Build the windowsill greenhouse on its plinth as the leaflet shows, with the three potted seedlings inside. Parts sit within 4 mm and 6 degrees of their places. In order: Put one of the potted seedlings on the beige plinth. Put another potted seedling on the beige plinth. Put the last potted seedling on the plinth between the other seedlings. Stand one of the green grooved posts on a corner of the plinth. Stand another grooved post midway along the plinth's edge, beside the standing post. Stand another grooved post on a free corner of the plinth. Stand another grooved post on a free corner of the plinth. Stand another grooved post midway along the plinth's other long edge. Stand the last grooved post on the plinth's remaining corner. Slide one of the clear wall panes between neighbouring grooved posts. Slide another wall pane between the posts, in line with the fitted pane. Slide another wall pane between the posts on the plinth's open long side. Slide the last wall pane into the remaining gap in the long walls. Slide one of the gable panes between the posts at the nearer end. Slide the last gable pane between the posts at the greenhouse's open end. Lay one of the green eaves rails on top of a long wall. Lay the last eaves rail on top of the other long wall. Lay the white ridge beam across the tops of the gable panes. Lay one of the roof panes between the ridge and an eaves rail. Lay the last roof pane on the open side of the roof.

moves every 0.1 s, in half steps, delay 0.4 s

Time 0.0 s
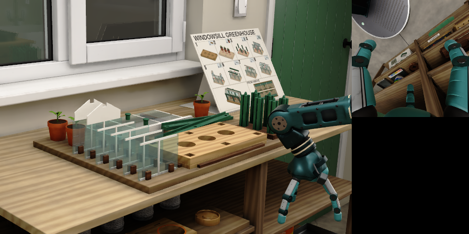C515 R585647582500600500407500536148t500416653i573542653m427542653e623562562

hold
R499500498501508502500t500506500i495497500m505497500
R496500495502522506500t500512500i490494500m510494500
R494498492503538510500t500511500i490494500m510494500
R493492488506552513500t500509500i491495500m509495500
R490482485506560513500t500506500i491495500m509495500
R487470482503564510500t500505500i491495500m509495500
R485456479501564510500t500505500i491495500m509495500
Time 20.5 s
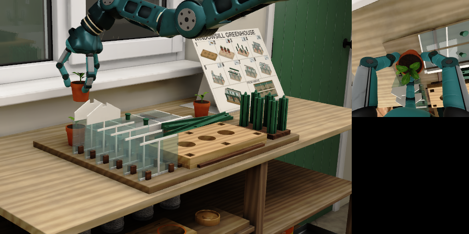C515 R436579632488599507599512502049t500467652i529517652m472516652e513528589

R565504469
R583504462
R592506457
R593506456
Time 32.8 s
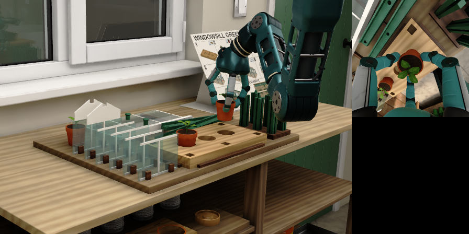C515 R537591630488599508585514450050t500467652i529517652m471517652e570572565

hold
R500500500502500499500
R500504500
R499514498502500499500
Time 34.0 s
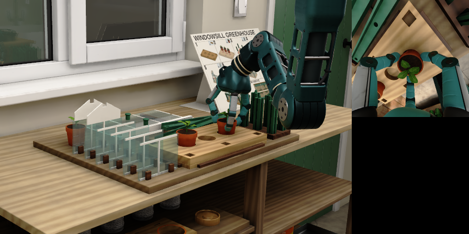C515 R538602627489599507587513453050t500467652i529517652m471517652e572574556

Rt500501500i499500500m501500500
Rt500499500i501500500m499500500
Rt500498500i501501500m499501500
Rt500498500i502501500m498501500
Rt500498500i502501500m498501500
Rt500492500i507504500m493504500
Rt500488500i510506500m490506500
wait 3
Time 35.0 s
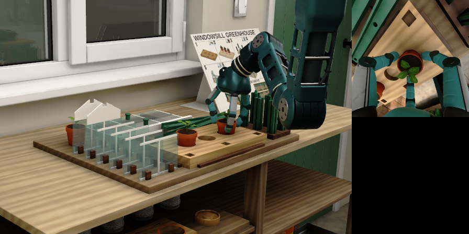C515 R538602627489599508587513453057t500463652i532518653m468518652e572574555

hold
R500492500
R502478499
R503468497
R505464496
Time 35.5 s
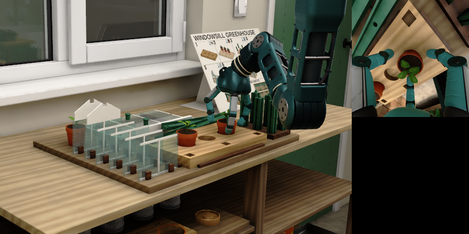C515 R538602627489599508587513453078t500452652i541524652m459524652e572574555

R503460500
R499452506
R492446522497504500500
R483444548496508498500
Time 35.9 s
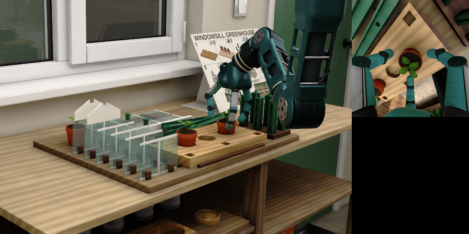C515 R538598627489599508587513453079t500452652i541524652m459524652e572574557

R481448571495514497500
R487460581495520497500
R492470572497522497500
R495474551500518497500
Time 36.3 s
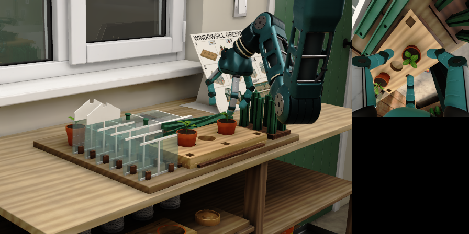C515 R538588629489599507587513452079t500452652i541524652m459524652e570572564

R497480528502510499500
R499490511
hold
hold
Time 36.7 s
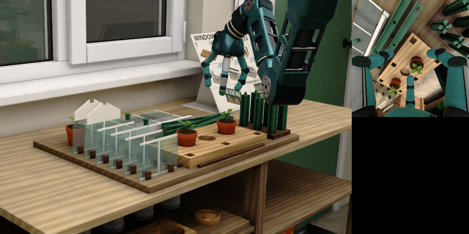C515 R535578646493600505579509439079t500452652i541524652m459524652e565564584

B498500503
B492500513
B483500527
B473499542
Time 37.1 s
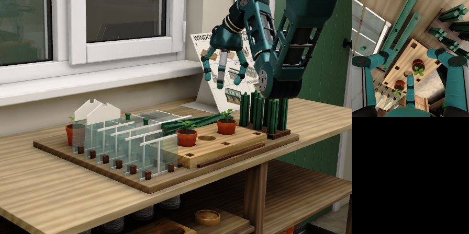C515 R535576648493600506577509437079t500452652i541524652m459524652e564563585

R505498493 B465498554
B460498563
R503498497 B455497568
B453497572
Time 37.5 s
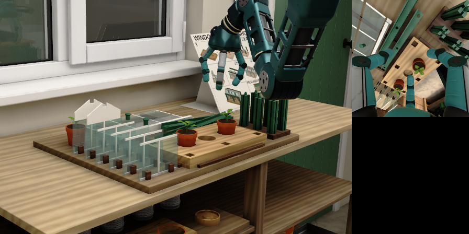C515 R533577645493600505579509440079t500452652i541524652m459524652e566563583

B452497573
B453497572
B456497568
B461497561
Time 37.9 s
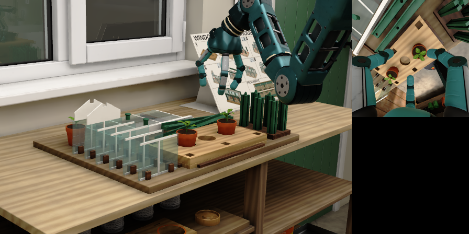C515 R531576624492600504590509458079t500452652i541524652m459524652e577564569

B467498550
B474499537
R495502504 B483499524
R497502503 B493499512
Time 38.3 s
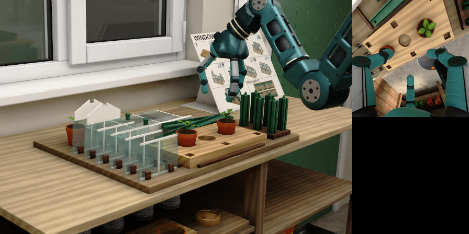C515 R534576604491600502597509478079t500452652i541524652m459524652e589564560

R497502503 B503499503
B515499499
B528499500
B540499502
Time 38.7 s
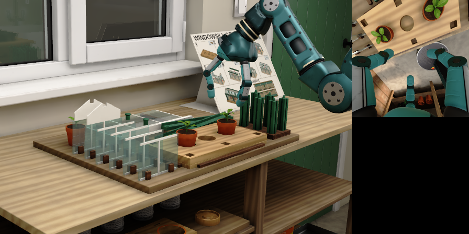C515 R537576596491600501599509488079t500452652i541524652m459524652e595564558

B549500504
R492502496 B556500504
B561500503
B564500501
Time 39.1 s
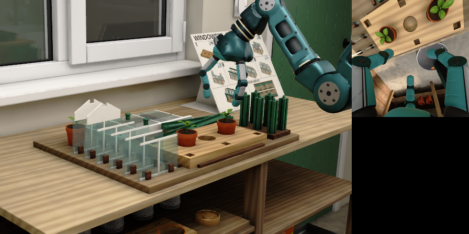C515 R530576595490600501599510487079t500452652i541524652m459524652e585564556

B564500501
B561500501
B556500501
B549500501
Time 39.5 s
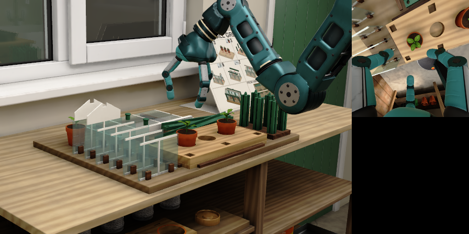C515 R507576590491600501599509488079t500452652i541524652m459524652e566563552

B539500500
B528500500
B516500500
hold
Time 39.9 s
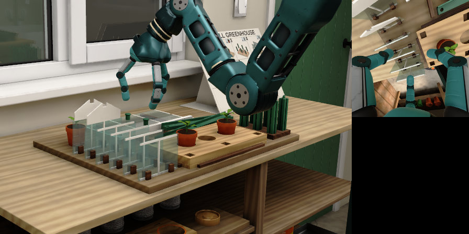C515 R478577583491600501599509488079t500452652i541524652m459524652e535563545

hold
hold
hold
hold
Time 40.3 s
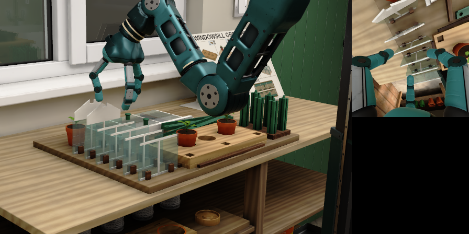C515 R467577581491600501599509488079t500452652i541524652m459524652e526563544

hold
hold
hold
R486496514500502500500
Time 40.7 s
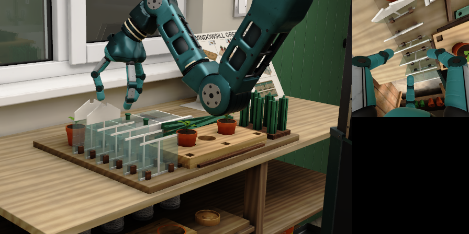C515 R468576581491600501599509488079t500452652i541524652m459524652e527563544

R466494528500506497500
R446494545499510496500
R434494558498514494500
R429492567499518493500
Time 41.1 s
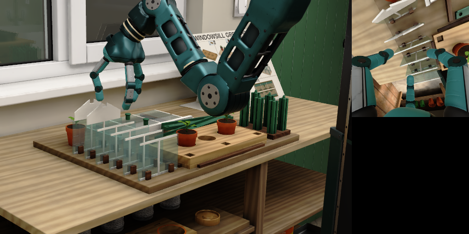C515 R468577582491600501599509488079t500452652i541524652m459524652e526563545

R430494569501520494500
R433500569500524497500
R436510569500526497500
R442528562500524497500
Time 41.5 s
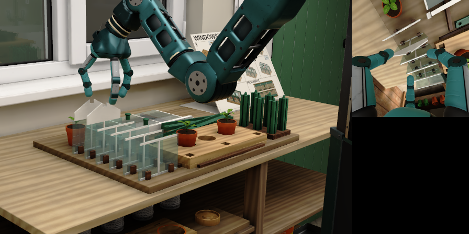C515 R458575590495600500598505481079t500452652i541524652m459524652e518556550

R453546550502522499500
R470550530503518500500
R486542512501512502500
R498524501
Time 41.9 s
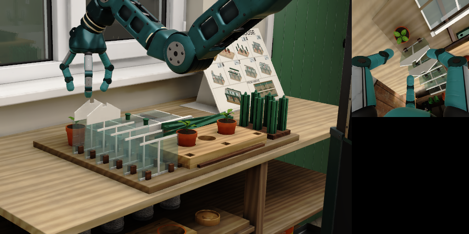C515 R442577607500600499593500462079t500452652i541524652m459524652e504538560

hold
hold
hold
R497518500
